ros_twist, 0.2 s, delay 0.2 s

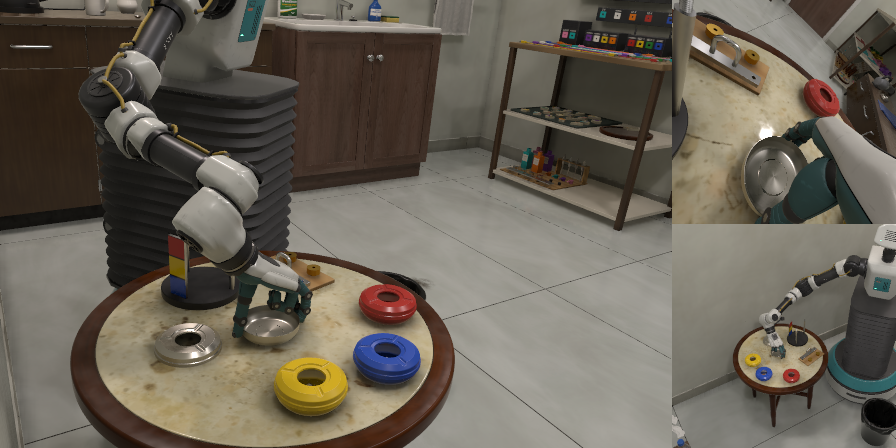R 428 -519 527, 1 1 -100, 61 80 1, 92, tips 15 -7 125, 24 100 125, 6 99 125, -10 42 56, -22 41 51. Base. Camera 769 -1250 1030, -29 88 -38, 94 34 6

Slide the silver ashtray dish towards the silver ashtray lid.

twist: {linear: {x: 0.000, y: 0.000, z: 0.000}, angular: {x: 0.00, y: 0.00, z: 0.00}}
gripper: {position: 0.093}
thumb: {thumb_x: -0.002, thumb_y: -0.062, thumb_z: -0.013}
index: {index_x: 0.002, index_y: 0.039, index_z: -0.005}
middle: {middle_x: 0.000, middle_y: 0.034, middle_z: -0.002}
ring: {ring_x: 0.007, ring_y: -0.002, ring_z: 0.002}
little: {little_x: 0.000, little_y: 0.000, little_z: 0.000}
cmd_vel: {linear: {x: 0.000, y: 0.000}, angular: {z: 0.00}}
